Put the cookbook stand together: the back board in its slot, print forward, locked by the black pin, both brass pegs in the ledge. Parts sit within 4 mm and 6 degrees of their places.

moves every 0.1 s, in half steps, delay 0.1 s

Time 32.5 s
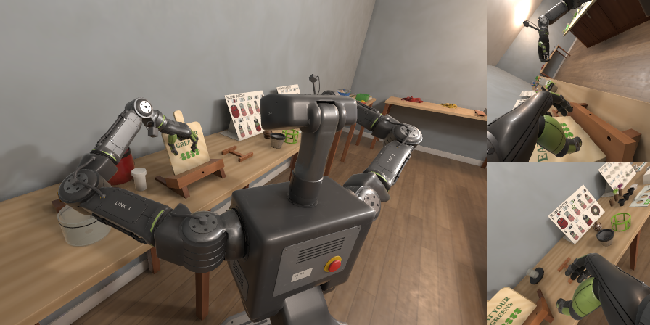C527 R542565500416552487495517598047t515516624i521577626m504577625r487578621l473580609e637559431 L444591449507595529413520454050t515486624i523421626m506421625r490460566l479461560e409584362

R477530466548452479500 L392496457492464503500e484492438
R474530467549452478500 L392504457492464503500
R476530468549452478500 L393510458492466503500
R475530465549452478500 L393516458492466503500
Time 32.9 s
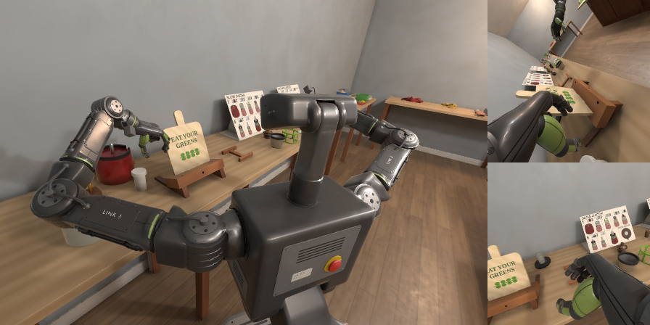C527 R537573493432571482460485590047t515516624i521577626m504577625r487578621l473580609e637563434 L419592440498597524429515432050t515486624i523421626m506421625r490460566l479461560e406583349

R476530463549452478500 L395518459494466504500
R477530462547452477500 L395520459494464504500
R477530462546452478500 L393518458491464504500
R476532463548452479500e487498509 L394514461491466504500e500494478
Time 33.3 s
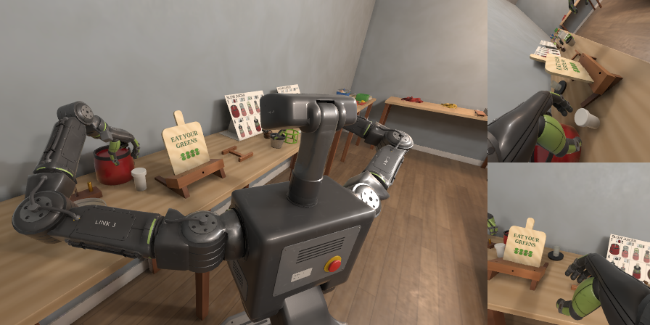C527 R532581485452587490428467561047t515516624i521577626m504577625r487578621l473580609e635565436 L395596431490598517449510414050t515486624i523421626m506421625r490460566l479461560e405585341

R478532464548452479500 L396512462494466504500e500492482
R478530462546454478500 L401508462494466504500e500494491
R481530466544458479500e485488508 L410506464494470504500e500494500
R484526470538462483500e486486506 L421504470494474504500e501492507
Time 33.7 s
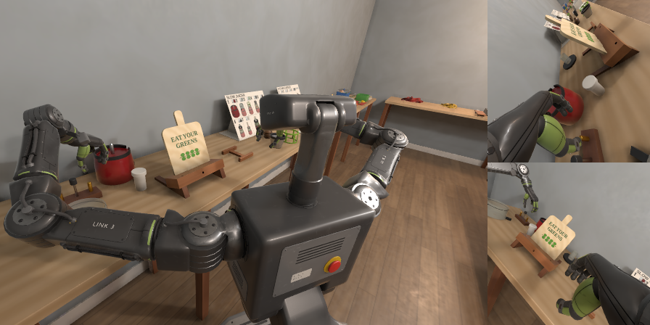C527 R528588479468594508408467520047t515516624i521577626m504577625r487578621l473580609e632563438 L373599423486599508472504404050t515486624i523421626m506421625r490460566l479461560e405583339

R487520473531468487500 L436502475494478504500
R491520478526474488500 L450500480496482503500
R493514483521480490500 L464500487496488503500
R495510487515484492500 L478498491499492502500
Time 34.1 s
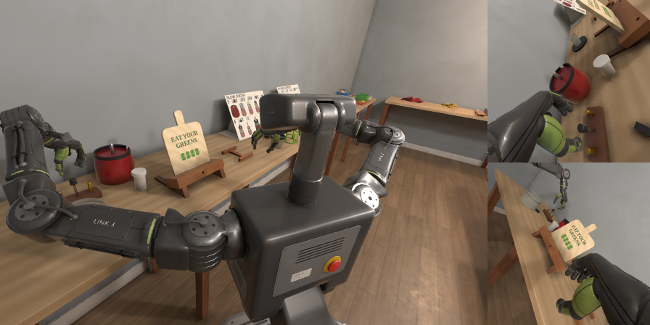C527 R525593474474594521403475494047t515516624i521577626m504577625r487578621l473580609e630562440 L360600418484599503485500401050t515486624i523421626m506421625r490460566l479461560e405582341

R499504493508490497500 L489496495
hold
R503498499 L504496500499500502500
hold
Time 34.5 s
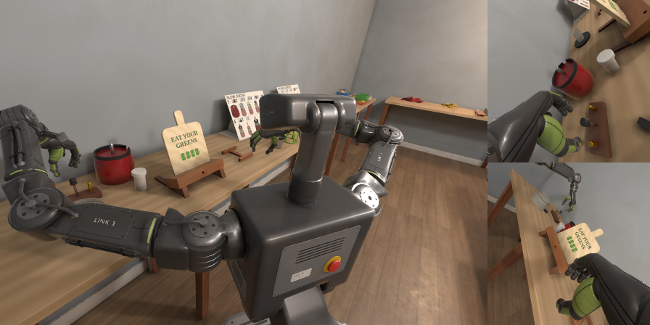C527 R524593474474594524403476489047t515516624i521577626m504577625r487578621l473580609e629562440 L359600418483599502487500401050t515486624i523421626m506421625r490460566l479461560e405582341

hold
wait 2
R504498500 L503496499
L504494500
R504500500
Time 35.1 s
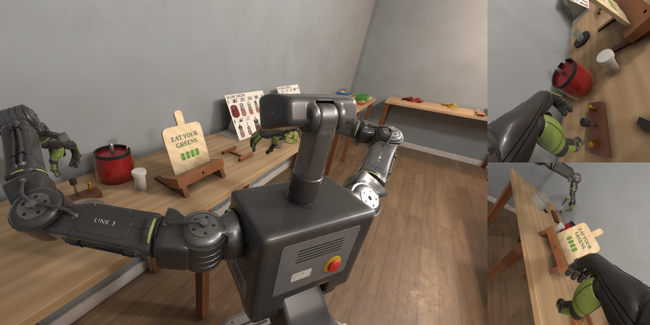C527 R525593474474594524403476489047t515516624i521577626m504577625r487578621l473580609e629562440 L359600418483598502487500401050t515486624i523421626m506421625r490460566l479461560e405582341

hold
hold
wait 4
L505510503t500495500i500505500m500505500
L507522504
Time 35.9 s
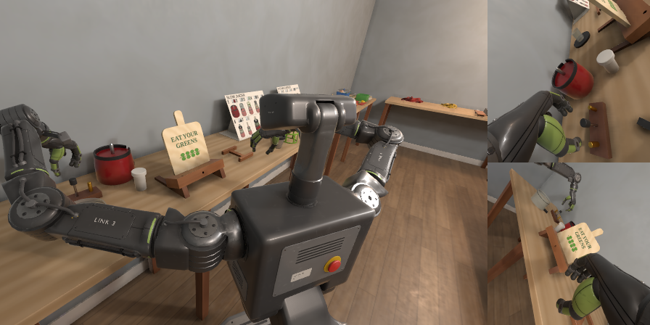C527 R525594474474594524403476489047t515516624i521577626m504577625r487578621l473580609e630562440 L359600418483598502487500401050t515486624i523421626m506421625r490460566l479461560e405582341

L508530502i500506500m500505500
L508532502t500496500i500506500m500505500
L506530501t500496500i500506500m500505500
L503524499t500496500i500506500m500505500
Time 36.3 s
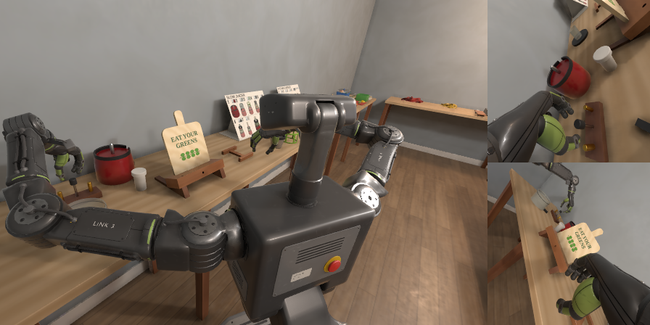C527 R525594474474594524403476489047t515516624i521577626m504577625r487578621l473580609e630562440 L360607419483598502487500401036t515480625i523429626m506428625r490460566l479461560e405585338

L503518499t500496500i500506500m500505500
L502514501t499495500i500506500m500505500
Lt499495500i500506500m500505500
Lt500495500i500507500m500505500
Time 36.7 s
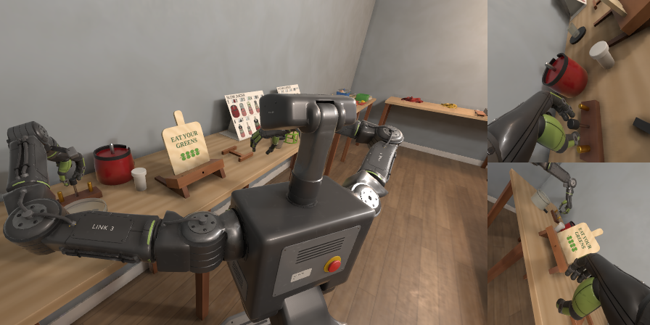C527 R525594474474594524403476489047t515516624i521577626m504577625r487578621l473580609e630562440 L360612419483599502487500401024t515474625i523437626m506435625r490460566l479461560e405587337

Lt500495500i500507500m500505500
Lt500495500i500507500m500505500
Lt500500499i500502499m500505500
Lm500505500
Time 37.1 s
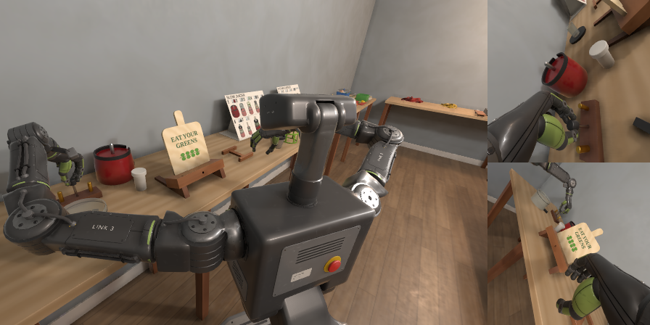C527 R525594474474594524403476489047t515516624i521577626m504577625r487578621l473580609e630562440 L360612419483598502487500401015t514471625i524442627m506441626r490460566l479461560e405586337

hold
Lt501491499i499506499m500501499r500500499l500500499
Lt501487498i499508499m500501498r500500497l500500497
Lm500502498
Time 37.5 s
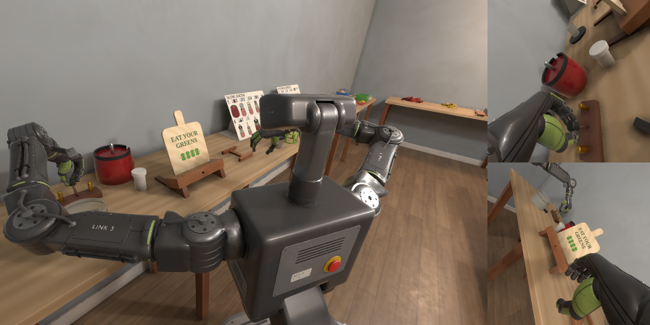C527 R525594474474594524403476489047t515516624i521577626m504577625r487578621l473580609e630562440 L360612419483599502487500401014t515472625i524443626m506443626r490460566l479461559e405587337

Lm500504498r500500497l501500497
Li498507497r500500497
Lr500500497l501499498
hold
Lt501489497i498508497r500500497l500500498
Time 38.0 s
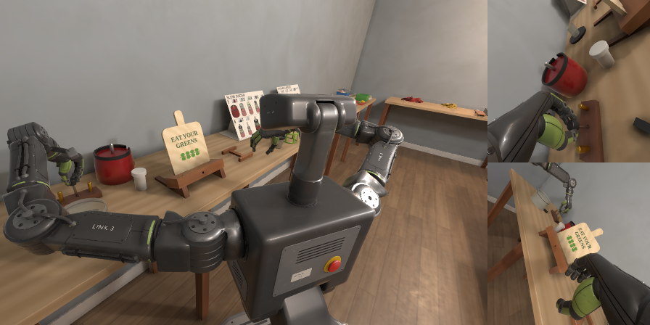C527 R525594474474594524403476489047t515516624i521577626m504577625r487578621l473580609e630562440 L360612419483599502487500401013t515471625i524443626m506443625r490460560l479460555e405587337

L503488499l500500498
L503476499t501488497r500499497l500500498
L503464499l500499498
L504456497
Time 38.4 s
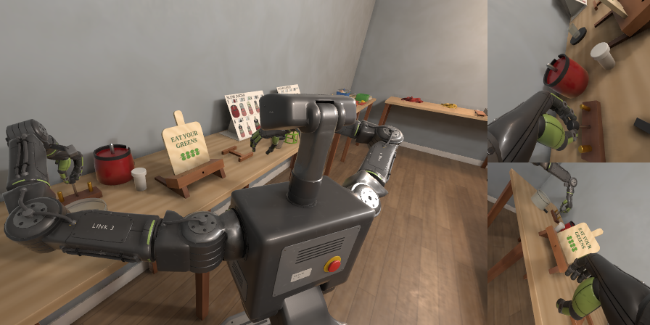C527 R525594474474594524403476489047t515516624i521577626m504577625r487578621l473580609e630562440 L360608419483599502487500401013t514471625i524443626m506442625r491459557l479459552e405585339

L505450498m500505498r499499499
L515446501499502502500l500499499
L548448506496512512500
L582454510495522520500t502487497r500498499e502486474
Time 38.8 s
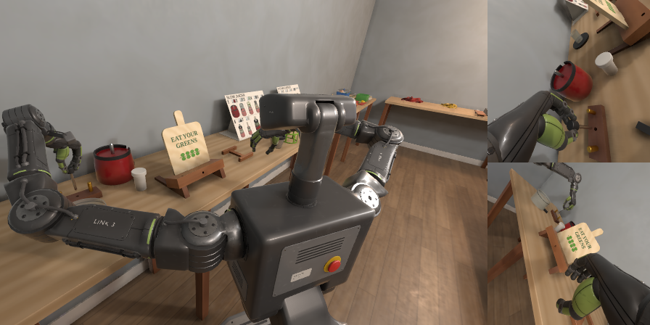C527 R525594474474594524403476489047t515516624i521577626m504577625r487578621l473580609e630562440 L365597420480598502483499401013t514471625i524443626m506443625r490459556l478458551e405582340

L609472510495528524500e500496469
L623492512494532526500e500504473
L628504512491532527500i498509497
L629506510491532527500
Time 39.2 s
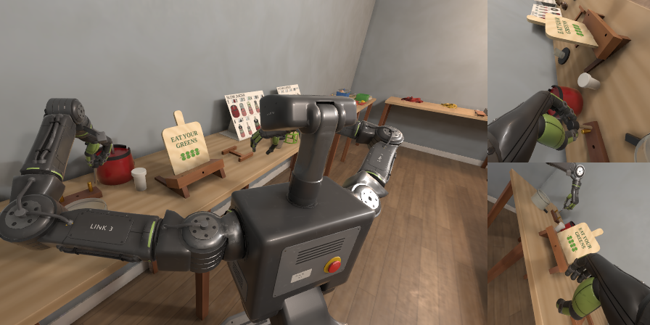C527 R525594474474594524403476489047t515516624i521577626m504577625r487578621l473580609e629563440 L389594422461592504463488408013t514471625i524443626m506443625r490457556l478458551e405582335

R503498499 L630508509493534528500
L631508507493534528500
L629510506491534527500
L628510503491534527500e502484541
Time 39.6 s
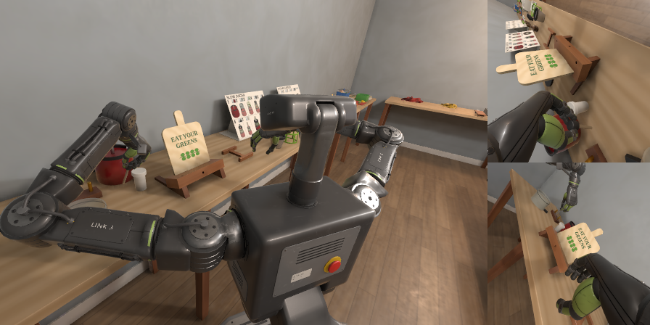C527 R525594474474594524403476489047t515516624i521577626m504577625r487578621l473580609e630563440 L417596424444582511445473421013t514471625i524443626m506443625r490457556l478458551e405581339

L627510501493534528500e506474550
L625512500492536530500
L625514500490536529500
L625516504491536531500
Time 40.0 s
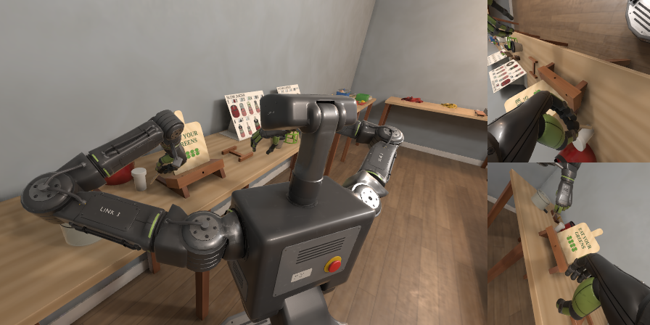C527 R525594474474594524403476489047t515516624i521577626m504577625r487578621l473580609e630562440 L444599425431569523434455440013t514471625i524443626m506443625r490457556l478458551e408575353

L618518510491538531500
L606518515490540533500
L594520522490542533500e557468596
L581520529490540533500
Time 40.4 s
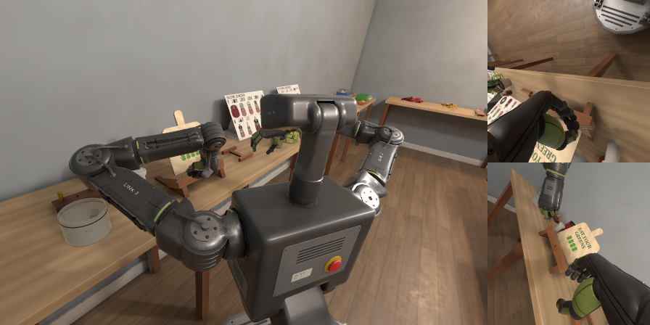C527 R525594474474594523403476489047t515516624i521577626m504577625r487578621l473580609e630562440 L467603429425552541434434465013t514471625i524443626m506443625r490457556l478458551e418568377

L565518535490540533500
L555518538491540531500
L543518539492536530500
L532518538494532526500
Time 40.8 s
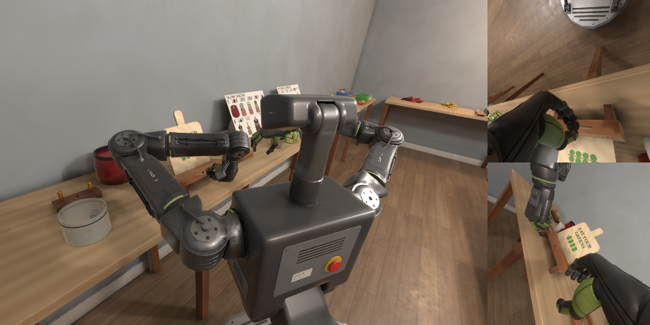C527 R525594474474594523403476489047t515516624i521577626m504577625r487578621l473580609e630562440 L480607438429538559446417488013t514471625i524443626m506443625r490457556l478458551e431566391

L524516537495526520500
L517516533496520516500
L509512527496514512500
L504508520498510508500
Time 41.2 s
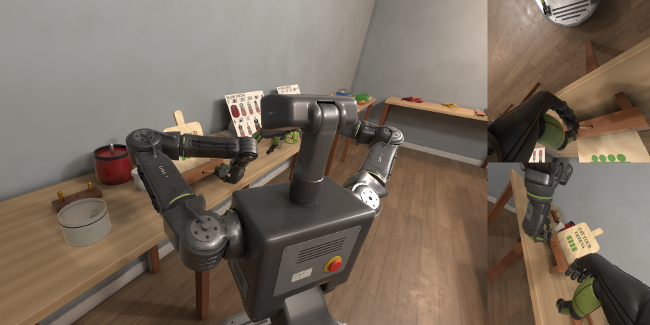C527 R525594474474594523404476489047t515516624i521577626m504577625r487578621l473580609e630562440 L485610446435531569456410499013t514471625i524443626m506443625r490457556l478458551e436567396

L502504510
hold
L499498497
hold
Lt503486496
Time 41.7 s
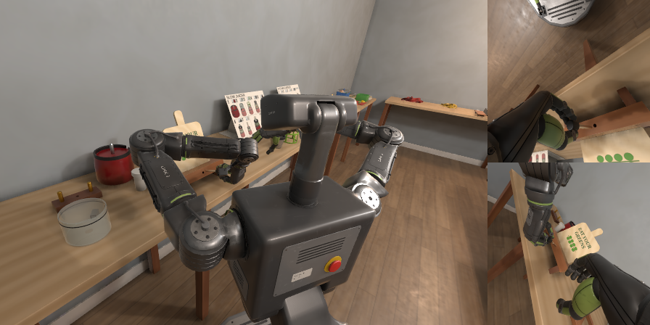C527 R525594474474594523404476489047t515516624i521577626m504577625r487578621l473580609e630562440 L485611448436530570458409500013t514471625i524443626m506443625r490457556l478458551e436567397

hold
L497498496
L496498496
hold
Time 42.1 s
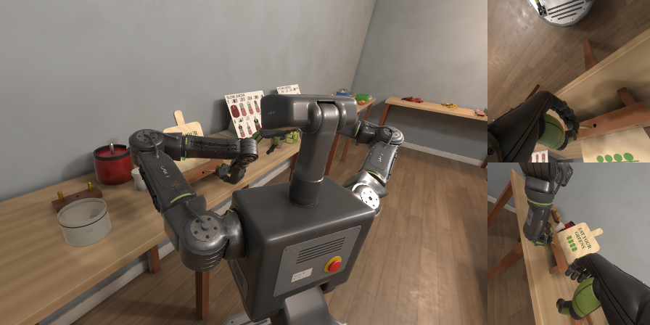C527 R525594474474594523404476489047t515516624i521577626m504577625r487578621l473580609e630563440 L485611448436530570457410500013t515470625i525443626m506443625r490457556l478458551e436567396

hold
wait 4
L497504496501498503500
L497508496
L496508498501496503500
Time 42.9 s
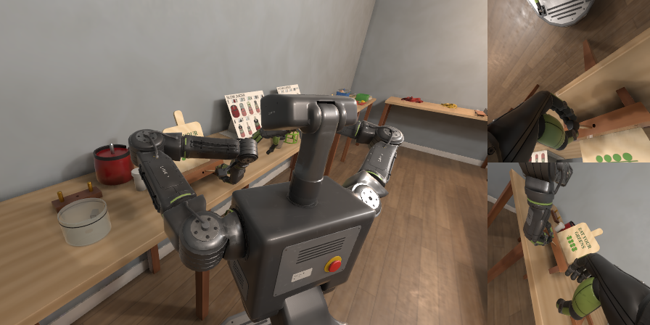C527 R525594474474594523404476489047t515516624i521577626m504577625r487578621l473580609e630563440 L484612448435529570459409499013t515470625i525443626m506443625r490457556l478458551e436567397

L496508498
L496506500501498503500
L493502501t501487496i498509497
L493500501
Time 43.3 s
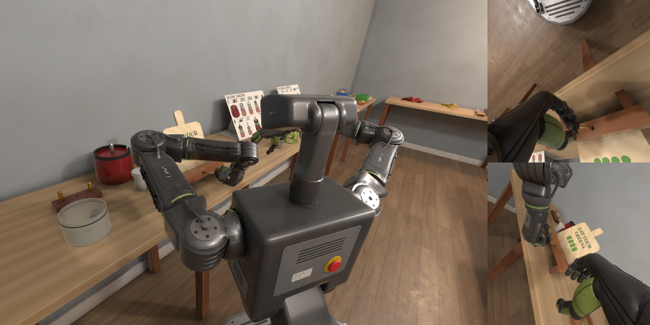C527 R525594474474594523404476489047t515516624i521577626m504577625r487578621l473580609e630563440 L484614448433528569460408498013t515470625i525443626m506443625r490457556l478458551e437568397

L493500501
L492502503
L492502503
L495500502
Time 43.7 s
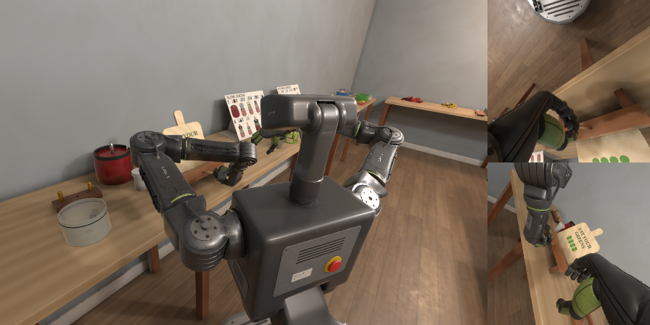C527 R525594474474594523404476489047t515516624i521577626m504577625r487578621l473580609e630562440 L482614449433528569460408498012t515470624i525443626m507442625r490457556l478458551e436569397

hold
L498498499
hold
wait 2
L493500501
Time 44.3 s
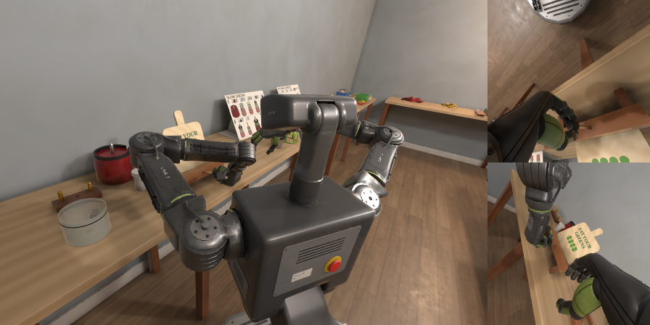C527 R525594474474594523404476489047t515516624i521577626m504577625r487578621l473580609e630563440 L482615449433528569460408498012t515470624i525443626m507442625r490457556l478458551e436569397

L488502505
L481506511
L477508515
L473510518
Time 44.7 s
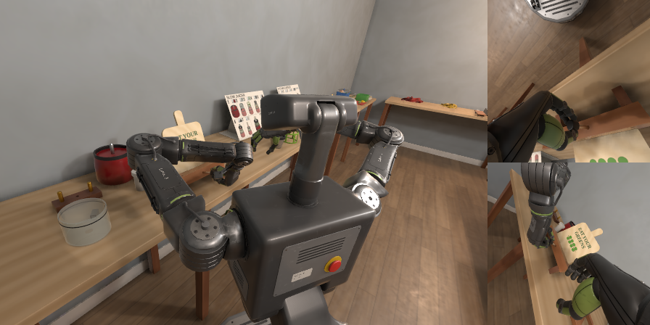C527 R525594474474594523404476489047t515516624i521577626m504577625r487578621l473580609e630563440 L478616452433528569460408498012t515470624i525443626m507442625r490457556l478458551e433570395

L473510518
L474510516
L474510516
L478508513
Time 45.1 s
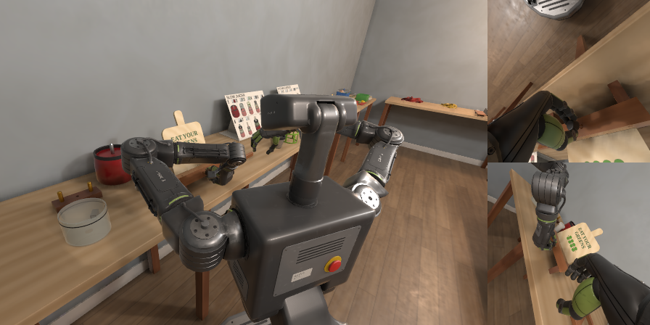C527 R525594474474594523404476489047t515516624i521577626m504577625r487578621l473580609e630563440 L472619456433528569460408498012t515470624i525443626m507442625r490457556l478458551e430573393

L484504510
L488502505
L492502503
hold
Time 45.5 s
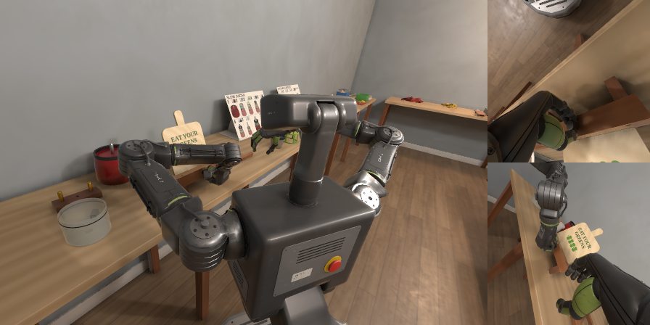C527 R525594474474594523404476489047t515516624i521577626m504577625r487578621l473580609e630563440 L470620459433528569460408498012t515470624i525443626m507442625r490457556l478458551e429574392

L498498499
hold
hold
Lt502490498i498507498m499504498
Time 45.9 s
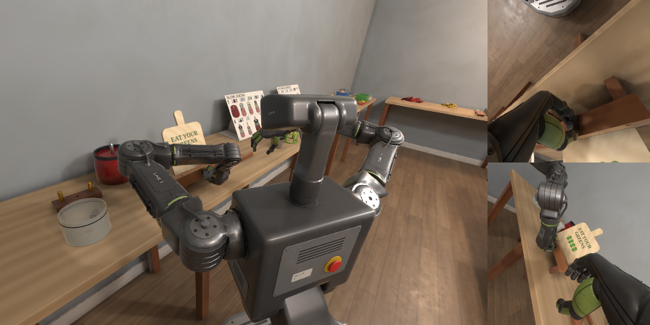C527 R525594474474594523404476489047t515516624i521577626m504577625r487578621l473580609e630563440 L470620459433528569460408498013t515470624i525443626m507443625r490457556l478458551e429574392

Lt501497499i499502499m500501499
L499498497t500501500i500499500m500499500
Lt500503500i500497500m500497500
Lt500505500i500495500m500495500
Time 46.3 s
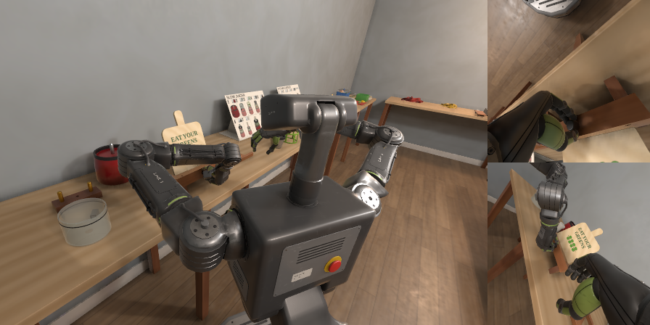C527 R525594474474594523404476489047t515516624i521577626m504577625r487578621l473580609e630563440 L470620459433528569460408498016t515473625i525441626m506441625r490457556l478458551e429574392

Lt500512500i500487499m500484500r500502504l500502504
Lt500507500i499486499m500488500l500501503
Lt500502500i499491499r500502507l501502505
Lt500498500l500500503
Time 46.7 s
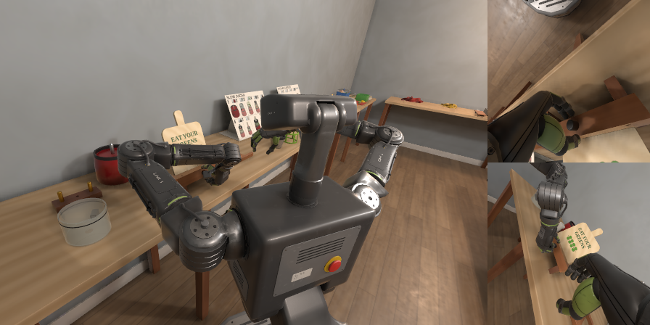C527 R525594474474594523404476489047t515516624i521577626m504577625r487578621l473580609e630563440 L470620459433528569460408498038t515481625i524427625m506428625r490459561l478460555e429574392

Lr500500504l500500503
Lr500500502l500500502
Li500501500r500500502
L501498498l500500501
Lr500500501l500500501
L502498496
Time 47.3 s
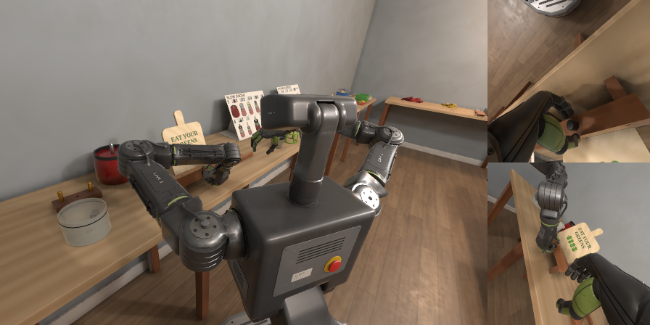C527 R525594474474594523404476489047t515516624i521577626m504577625r487578621l473580609e630563440 L470620459433528569460408498037t515479625i524428625m506427625r490460565l478460558e429574393

L506494492
L511492487l501501501
L521486479e509484504
L524478470502498496500
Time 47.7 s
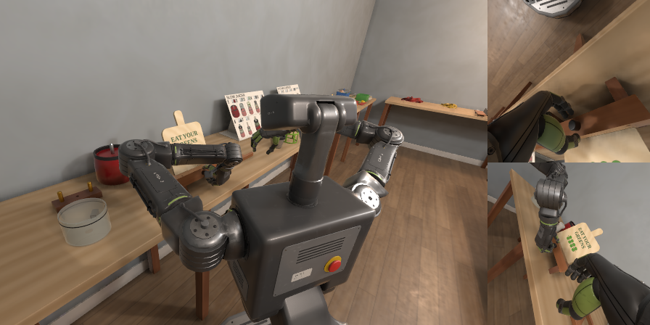C527 R525594474474594523404476489047t515516624i521577626m504577625r487578621l473580609e630563440 L472619457433528569460408498036t515479625i524428625m506427625r490460566l479461559e430572393

L499464457503488486500
L462452450504480475500
L429446449505474467500
L410448453506470461500
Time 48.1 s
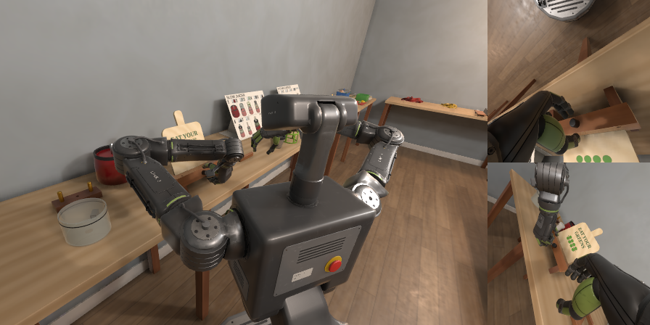C527 R525594474474594523404476489047t515516624i521577626m504577625r487578621l473580609e630563440 L469611448430535563449414491036t515479625i524428625m506427625r490460566l479461560e422570383

L399452456506468461500
L397458460506468461500
L391466464506466461500e454522390
L389476467505468462500e467520396
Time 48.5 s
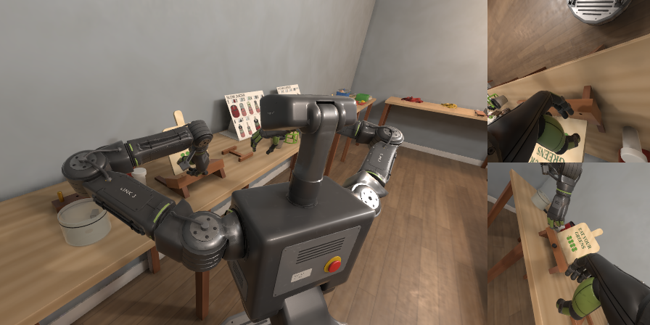C527 R525594474474594523404476489047t515516624i521577626m504577625r487578621l473580609e630563440 L447602438431554548430434473036t515479625i524428625m506427625r490460566l479461560e409574359

L385484470505470462500
L385490474505470462500
L383498480506470465500
L384504482505472467500
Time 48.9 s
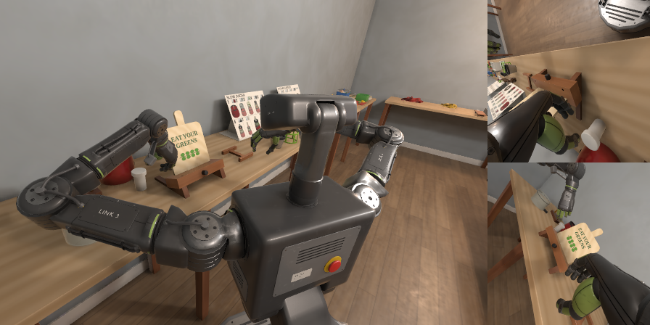C527 R525594474474594524404476489047t515516624i521577626m504577625r487578621l473580609e630562440 L421600432440572535423458453036t515479625i524428625m506427625r490460566l479461560e405580340

L383510484505472467500
L385516488504474469500
L388522491504476470500
L394522494505476471500
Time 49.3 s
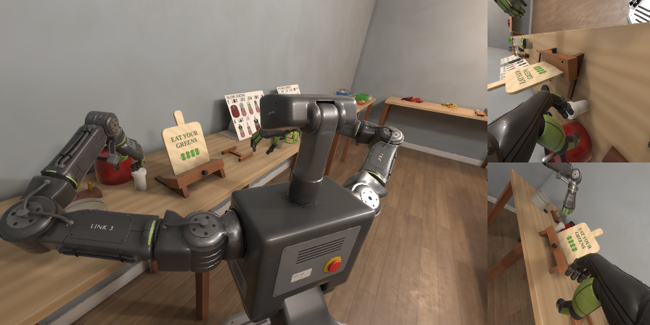C527 R525594474474594524403476489047t515516624i521577626m504577625r487578621l473580609e630562440 L396604429454585526426479436036t515479625i524428625m506427625r490460566l479461560e405584335

L404520495505478476500e500502509
L415520496504482479500e500498518
L430514497504484484500
L446512496503488486500
